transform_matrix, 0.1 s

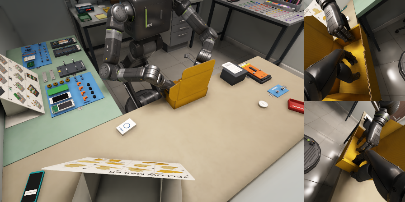R 433 -172 837, 1 -1 -100, 20 98 -1, 8, tips 12 32 124, 24 56 124, 7 56 125, -11 43 54, -22 42 51. L 454 -32 817, 0 1 -100, -19 98 1, 32, tips 15 -24 124, 24 -70 125, 6 -71 125, -10 -40 66, -21 -39 60. Base. Camera 948 -649 1524, -56 40 -73, 58 81 -1
right matrix: -0.981 0.195 0.010 0.433 0.195 0.981 -0.010 -0.172 -0.011 -0.008 -1.000 0.837; gripper: 0.008; thumb: 0.012 0.032 0.124; index: 0.024 0.056 0.124; middle: 0.007 0.056 0.125; ring: -0.011 0.043 0.054; little: -0.022 0.042 0.051
left matrix: -0.981 -0.195 0.003 0.454 -0.195 0.981 0.007 -0.032 -0.004 0.006 -1.000 0.817; gripper: 0.032; thumb: 0.015 -0.024 0.124; index: 0.024 -0.070 0.125; middle: 0.006 -0.071 0.125; ring: -0.010 -0.040 0.066; little: -0.021 -0.039 0.060
base: 0.000 0.000 0.000

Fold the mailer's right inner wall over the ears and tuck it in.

right matrix: -0.980 0.197 -0.001 0.432 0.197 0.980 -0.004 -0.174 0.000 -0.004 -1.000 0.858; gripper: 0.013; thumb: 0.012 0.030 0.124; index: 0.024 0.058 0.124; middle: 0.007 0.059 0.124; ring: -0.010 0.043 0.053; little: -0.021 0.042 0.051
left matrix: -0.980 -0.198 -0.006 0.453 -0.198 0.980 0.021 -0.026 0.002 0.021 -1.000 0.803; gripper: 0.044; thumb: 0.014 -0.014 0.125; index: 0.024 -0.076 0.126; middle: 0.006 -0.070 0.126
